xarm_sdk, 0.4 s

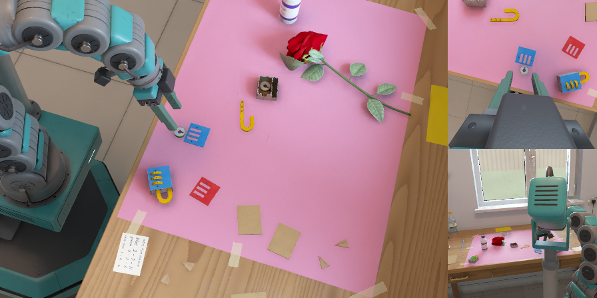R 401 76 62, 33 8 -94, 17 -98 -2, 38. Camera 640 -513 1105, -10 46 -88, 95 30 5
arm.set_servo_cartesian([401.3, 76.3, 61.6, -178.7, -19.5, 9.6])
arm.set_gripper_position(405)

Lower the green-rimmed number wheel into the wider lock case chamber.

arm.set_servo_cartesian([396.3, 70.7, 61.3, -179.9, -18.6, 9.9])
